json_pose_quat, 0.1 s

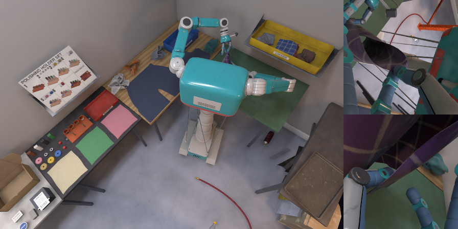R 423 -89 963, 39 86 -34, 91 -41 -1, 26, tips 0 -20 123, 92 0 112, 0 19 123, -93 0 112. L 386 -28 1200, -50 -44 -75, -12 -82 56, 0, tips 0 -2 122, 83 0 119, 0 -8 128, -85 0 117. Base. Camera -792 -85 2350, 40 22 -89, 35 -93 -8
{"right": {"position": [0.423, -0.089, 0.963], "rotation": [0.315, -0.690, -0.440, -0.480], "gripper": 0.026, "thumb": [0.000, -0.020, 0.123], "index": [0.092, 0.000, 0.112], "middle": [0.000, 0.019, 0.123], "ring": [-0.093, 0.000, 0.112]}, "left": {"position": [0.386, -0.028, 1.200], "rotation": [0.269, 0.926, -0.133, -0.230], "gripper": 0.000, "thumb": [0.000, -0.002, 0.122], "index": [0.083, 0.000, 0.119], "middle": [0.000, -0.008, 0.128], "ring": [-0.085, 0.000, 0.117]}, "base": [0.000, 0.000, 0.000]}

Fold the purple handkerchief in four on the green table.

{"right": {"position": [0.424, -0.092, 0.957], "rotation": [0.317, -0.688, -0.443, -0.479], "index": [0.095, 0.000, 0.109], "middle": [0.000, 0.020, 0.124], "ring": [-0.095, 0.000, 0.109]}, "left": {"position": [0.387, -0.028, 1.200], "thumb": [0.000, -0.015, 0.113], "index": [0.084, 0.000, 0.118], "middle": [0.000, 0.021, 0.110], "ring": [-0.085, 0.000, 0.118]}}
